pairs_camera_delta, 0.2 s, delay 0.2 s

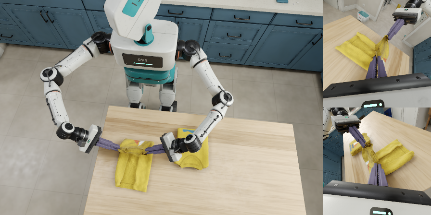R -228 203 1041, 75 39 53, -55 82 18, 3. L -65 217 1033, -77 24 59, -39 -91 -13, 4. Base. Camera 1155, 0 -40 -92

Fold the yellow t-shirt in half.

R: position x=-4 y=+33 z=-9 rotation rx=+6.5 ry=+4.9 rz=+7.6 grip=-3 | L: position x=-2 y=+33 z=-8 rotation rx=+7.2 ry=-3.7 rz=-8.2 grip=-4 | base forward=+0 left=+0 turn_left=+0.0
